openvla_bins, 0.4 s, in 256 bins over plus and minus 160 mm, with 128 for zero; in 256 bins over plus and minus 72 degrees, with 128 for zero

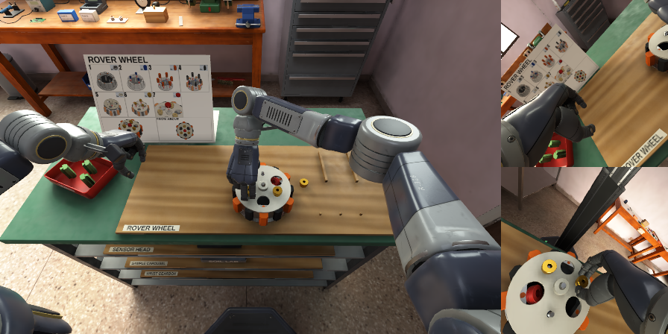R -2 61 639, 0 62 79, -14 78 -61, 19, tips 17 31 124, 24 64 125, 6 66 125, -10 42 56, -22 41 51. L -294 -4 591, 0 61 79, -26 76 -59, 23, tips 15 -20 125, 15 -73 126, 7 -44 74, -10 -40 66, -21 -39 60. Base. Head 0 52. Camera 638, 0 -61 -79

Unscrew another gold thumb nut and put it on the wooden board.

128 129 129 128 179 194 67 128 126 128 128 130 128 128 130 128 128 128 128 128 128 128 128 128 128 128 128 128 62 128 128 128 128 128 128 128 128 128 128 128 128 128 128 128 128 128 128 128 128
